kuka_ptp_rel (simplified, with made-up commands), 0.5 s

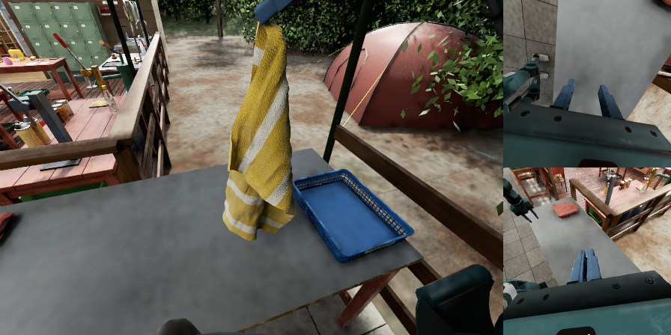R joints 112 56 -63 100 -65 75 -14, 454 -157 1442, 46 67 -57, 88 -42 22, 4. L joints 88 88 -75 120 -88 92 -59, 376 398 1142, 18 -1 -98, 98 0 18, 44. Torso joints 506. Base. Head -18 38. Camera 111 -27 1446, 75 -24 -62, -31 -95 0

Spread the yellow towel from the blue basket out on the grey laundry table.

R: GRIP(0.0)
